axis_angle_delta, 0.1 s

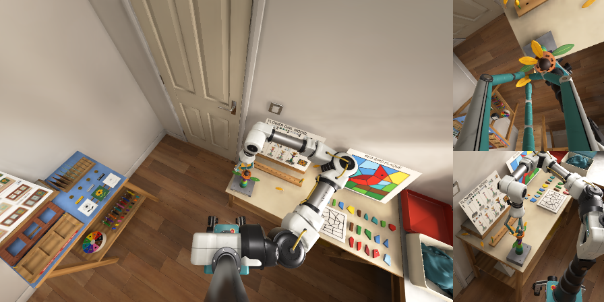R 410 -81 323, 1 13 -99, -98 -19 -4, 15, tips 0 -16 199, 7 4 197, -16 9 199. Base. Camera 51 -7 1156, 49 1 -87, 2 -100 0

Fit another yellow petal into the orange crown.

position: -0.1 0.1 -1.1; rotation: 0.92 -0.24 0.29 1.7; gripper: 0.0; thumb: 0.0 0.6 -0.2; index: 0.0 0.0 0.0; middle: 0.7 -0.9 -0.3
base: 0.0 0.0 0.0
